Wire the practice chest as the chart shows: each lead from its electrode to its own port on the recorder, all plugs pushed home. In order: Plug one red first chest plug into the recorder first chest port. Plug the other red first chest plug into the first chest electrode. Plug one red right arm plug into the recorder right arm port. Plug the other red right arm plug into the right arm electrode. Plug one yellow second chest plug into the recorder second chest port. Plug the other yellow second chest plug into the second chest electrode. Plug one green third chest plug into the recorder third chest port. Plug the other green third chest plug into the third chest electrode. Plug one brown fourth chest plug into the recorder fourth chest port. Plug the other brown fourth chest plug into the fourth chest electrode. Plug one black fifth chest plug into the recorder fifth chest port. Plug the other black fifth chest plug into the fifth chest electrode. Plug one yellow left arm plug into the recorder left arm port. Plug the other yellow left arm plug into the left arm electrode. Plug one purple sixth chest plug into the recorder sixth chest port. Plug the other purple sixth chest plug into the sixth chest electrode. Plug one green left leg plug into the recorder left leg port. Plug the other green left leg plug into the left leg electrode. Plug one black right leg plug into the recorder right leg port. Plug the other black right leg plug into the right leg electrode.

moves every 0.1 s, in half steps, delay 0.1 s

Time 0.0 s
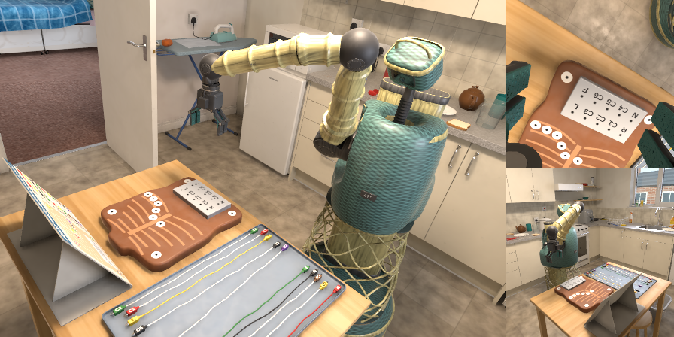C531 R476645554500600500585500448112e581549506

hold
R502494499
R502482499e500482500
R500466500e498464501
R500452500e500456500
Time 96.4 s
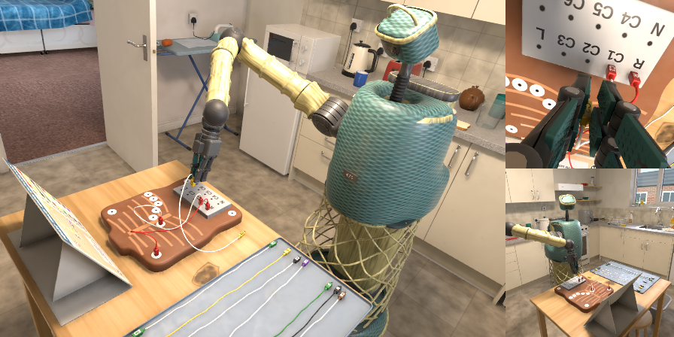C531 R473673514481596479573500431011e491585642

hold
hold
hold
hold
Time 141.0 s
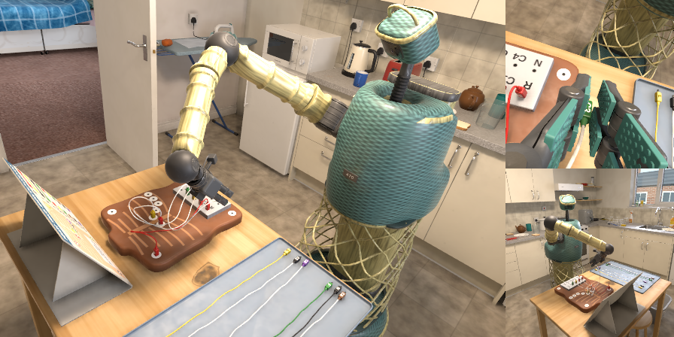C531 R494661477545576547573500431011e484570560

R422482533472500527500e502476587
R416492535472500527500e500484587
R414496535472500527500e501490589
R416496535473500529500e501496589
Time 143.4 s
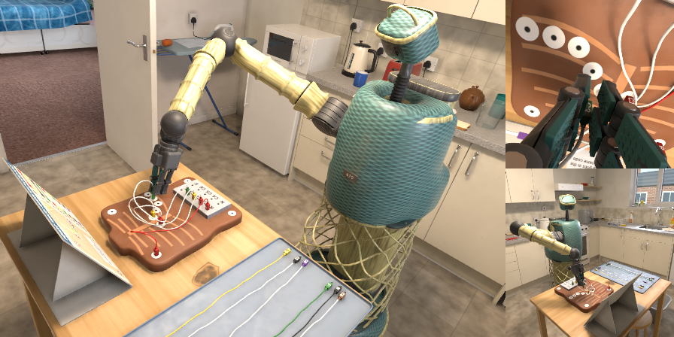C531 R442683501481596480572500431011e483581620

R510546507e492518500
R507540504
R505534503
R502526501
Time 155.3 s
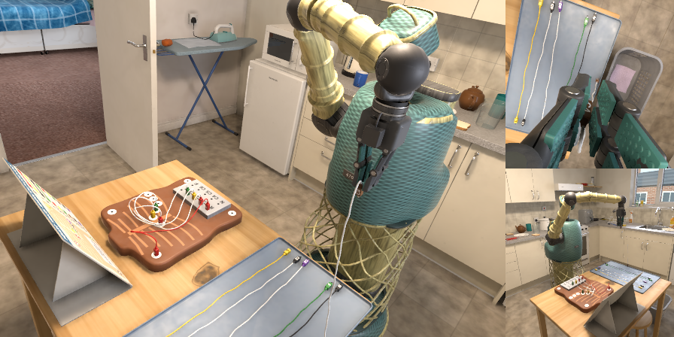C531 R570593405503600502572500431011e542530521

R500500500
hold
R500502500
hold
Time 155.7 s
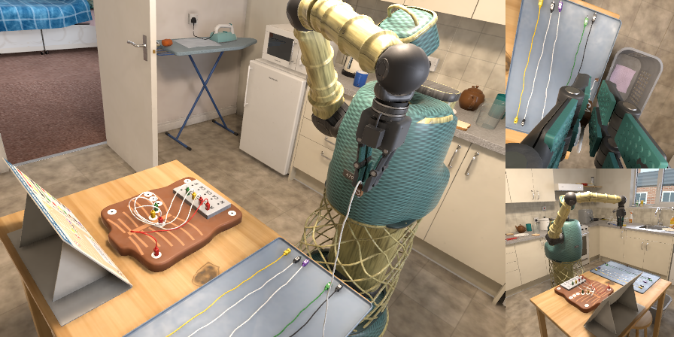C531 R570593405503600502572500431011e542530521

hold
hold
hold
R506498486499500502500
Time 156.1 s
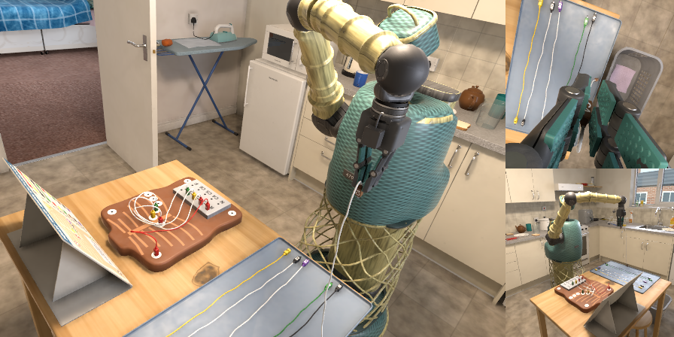C531 R570593404503600502572500431011e542530521

R512498469e513510473
R522496448499500502500e525516455
R525498436497500503500e534518446
R524496445e534516453
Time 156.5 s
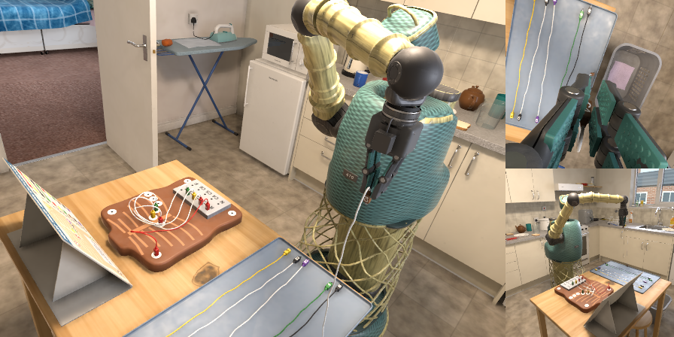C531 R574592395501600501572500431011e548533512

R518492461497500503500e526512467
R507468481
R499442498
R490422524
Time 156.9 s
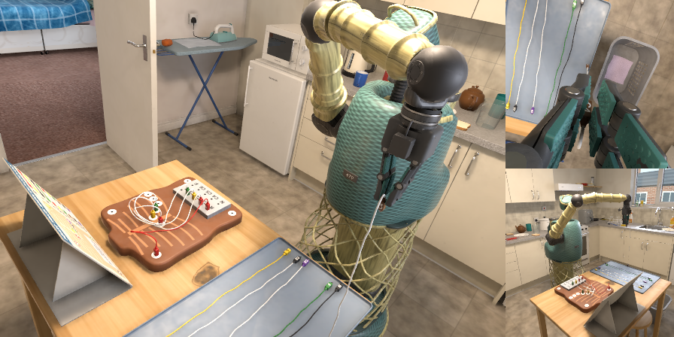C531 R576586390500600500572500431011e553533508

R482414545e494472543
R477416557e485472550
R475422557
R476440553
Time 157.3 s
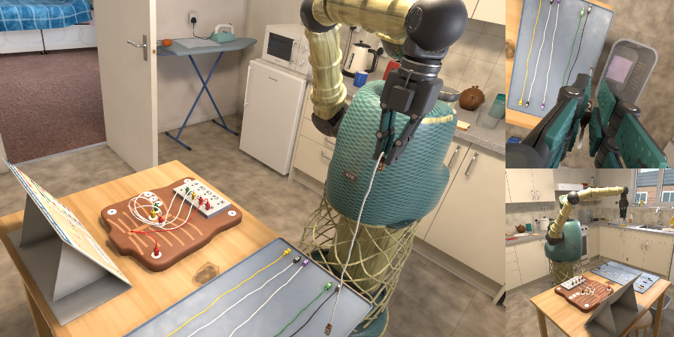C531 R571566402500600499572500431011e551527518

R477462557
R466490577e460480576
R454512599e441482598
R449522611e438484610
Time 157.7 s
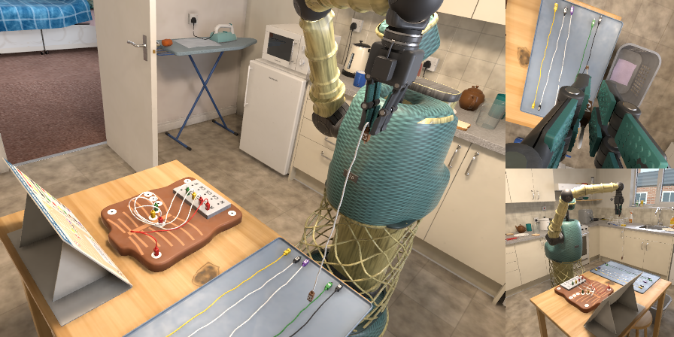C531 R563565420500600499572500431011e543522535

R453524611e444490610
R457522608e450494608
R454522607e454500607
R452522608e454506607
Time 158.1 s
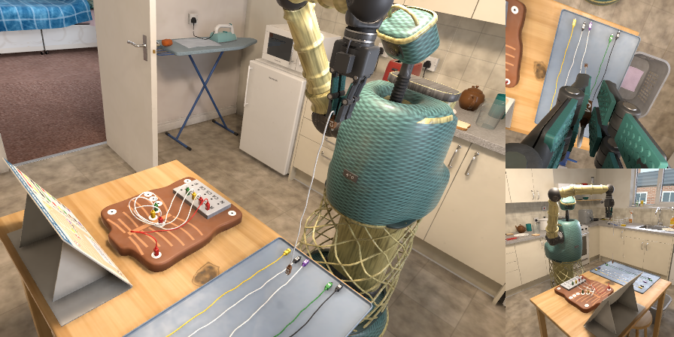C531 R554570440500600499572500431011e531521559

R453524610e457512608
R453524610e461518609
R452522608e465522608
R452522608e464526606
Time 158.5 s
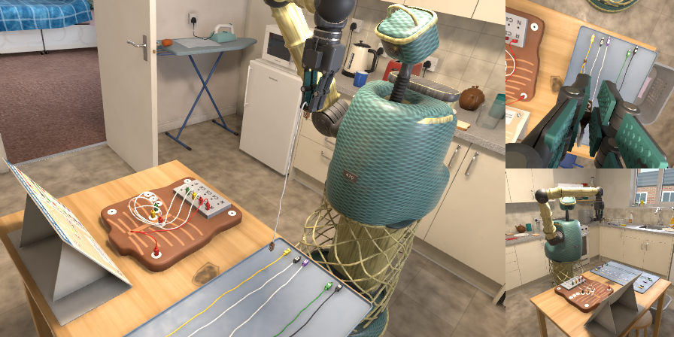C531 R543575464500600499572499431011e522525583

R453522605e468530605
R462522586e475530584
R473524564
R478524552
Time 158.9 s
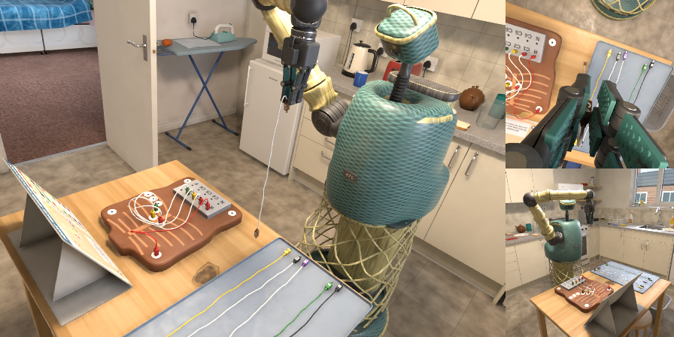C531 R535581483500600499572499431011e516531602

R477522550
R476522555e473538550
R477524550e454556543
R480528525e461544522
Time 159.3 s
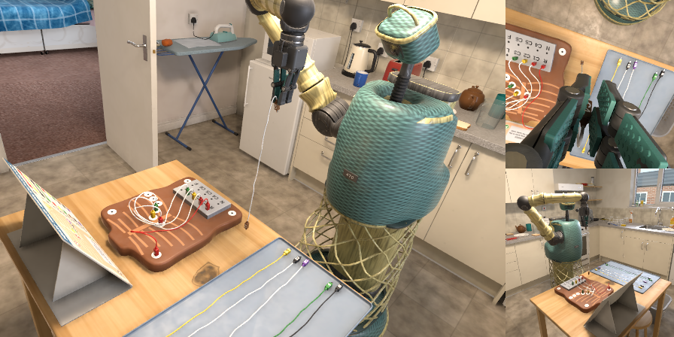C531 R530586495500600499572500431011e510539613

R485532498e479520498
R485540471e483508476
R478548452
R466548433
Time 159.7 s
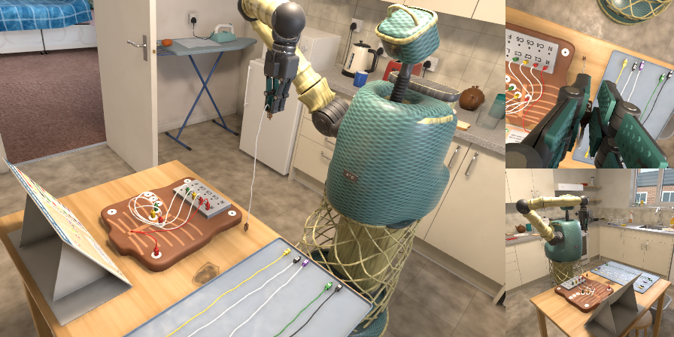C531 R524596488500600500572500431011e506542608

R461542417e482500424
R459538410e481504420
R455538411497500503500e488500422
R450538414493500504500e498494430
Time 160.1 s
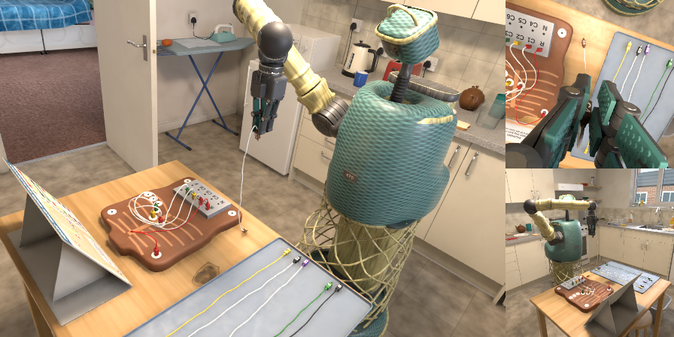C531 R516604472500600500572500431011e502542591

R447536418493500506500e498498434
R445536418493500506500e491508434
R445538418493500506500e487514433
R445538418492500507500e487518435
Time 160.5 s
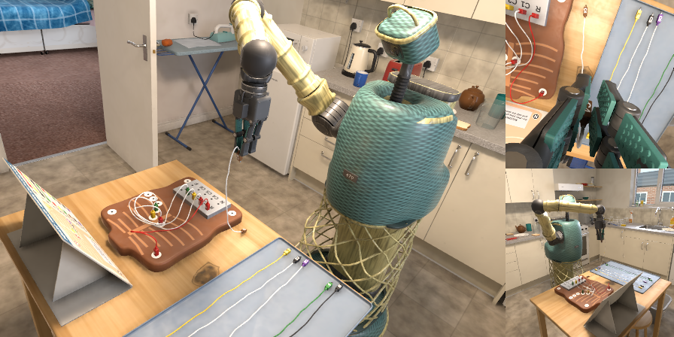C531 R505612454497600497572500431011e501544576

R448534421492500507500e487520435
R456528436493500506500e491516448
R468520455e496512464
R485508477497500503500
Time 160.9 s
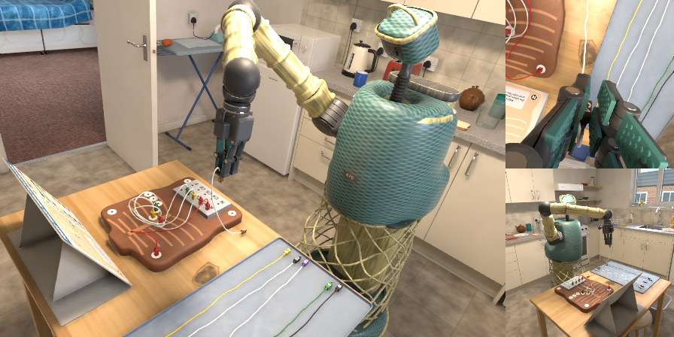C531 R495618441494600493572500431011e499547564

hold
R500496500
hold
R500502500
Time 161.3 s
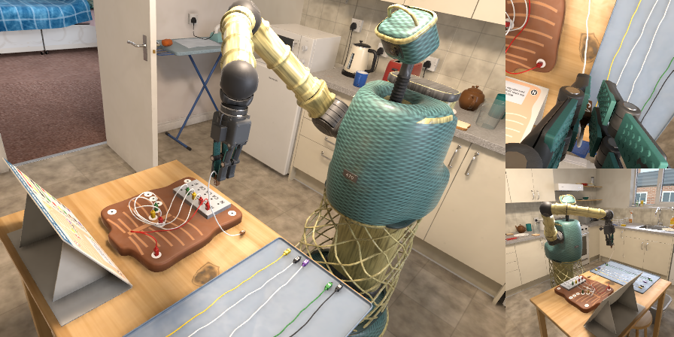C531 R495619440493599492572500431011e499548564

R501508510
R499514525
R497528549497500503500
R495544568e481512570
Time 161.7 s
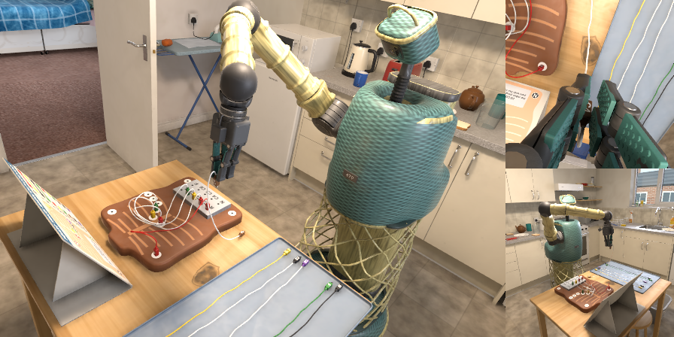C531 R494622445492599491572500431011e498548569

R493554583497500503500e478520583
R491558590497500503500e480522589
R493558592497500503500e485524592
R495558591497500505500e487526591
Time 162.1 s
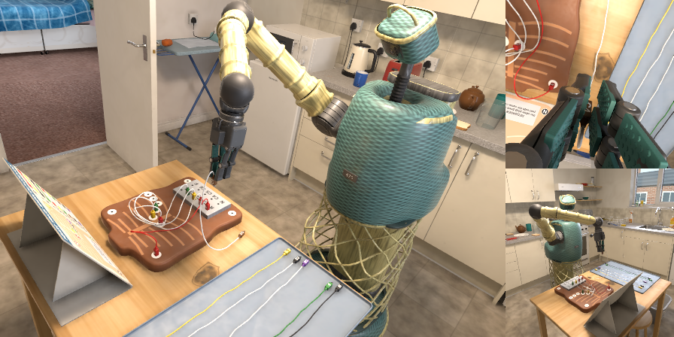C531 R492636467489599488572500431011e494552588

R493560592497500505500
R493558590497500503500
R493560592497500503500e491540592
R493558592497500505500e494546593
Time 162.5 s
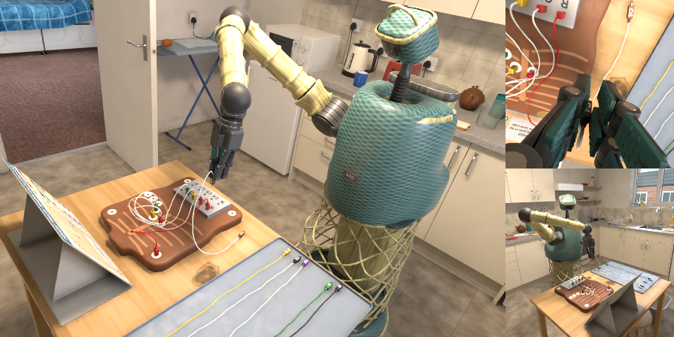C531 R491648484486598485572500431011e492560608

R495560589497500505500e496552593
R493558585497500503500
R494558581497500503500
R495558576497500505500
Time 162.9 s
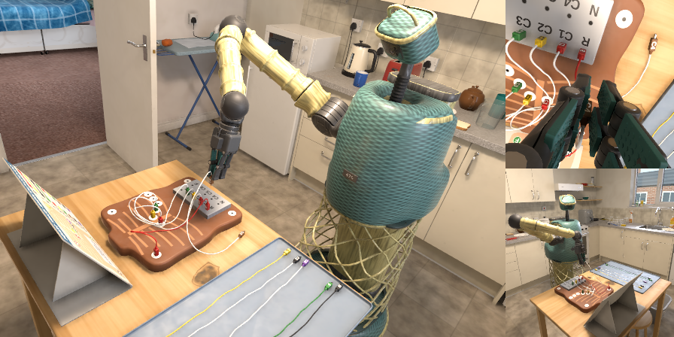C531 R489661503483597482573499431011e491572629

R497556568497500505500
R496552559497500503500e505564567
R497542547499500502500e504558555
R499528532
